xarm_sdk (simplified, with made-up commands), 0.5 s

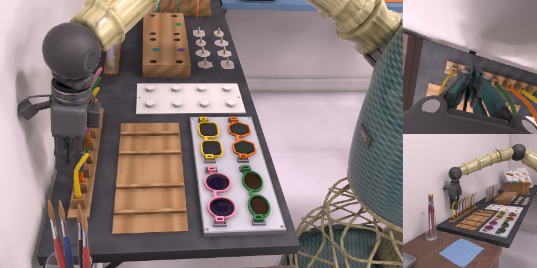R 850 127 84, 14 0 -99, 0 -100 0, 4. Camera 695 738 640, -11 -77 -63, -99 9 6
arm.set_servo_cartesian([850.1, 126.6, 83.5, -180.0, -7.8, 0.2])
arm.set_gripper_position(29)

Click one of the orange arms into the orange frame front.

arm.set_servo_cartesian([847.5, 127.2, 124.9, -180.0, -7.8, 0.1])
arm.set_gripper_position(0)
